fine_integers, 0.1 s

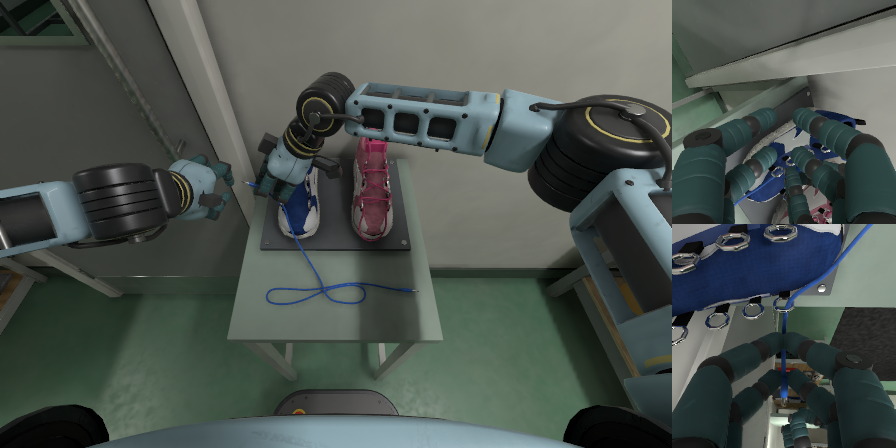R 504 131 957, 6 53 -84, -100 3 -5, 0, tips 18 -6 130, 19 6 130, -19 9 132, -19 -9 132. L 482 215 989, 72 -2 -70, 66 -31 69, 12, tips 19 14 131, 19 -14 131, -19 -14 131, -19 14 131. Base. Head 0 55. Camera 141 1 1371, 56 0 -83, 0 -100 0
50405,13053,95746,-18702,18927,4879,0,1850,-600,13039,1857,582,13047,-1857,940,13188,-1857,-871,13204,48249,21477,98868,20528,14732,8457,1168,1877,1435,13056,1857,-1354,13101,-1857,-1371,13065,-1857,1384,13111,0,0,0,12,9592

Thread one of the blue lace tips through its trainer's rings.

50213,15282,98529,-18250,18646,5082,0,1850,-98,12838,1857,-283,12674,-1857,-339,12658,-1857,442,12669,47525,23231,98275,20221,14986,6067,1170,1877,1428,13059,1857,-1340,13105,-1857,-1381,13060,-1857,1410,13162,-2,6,2,12,9590
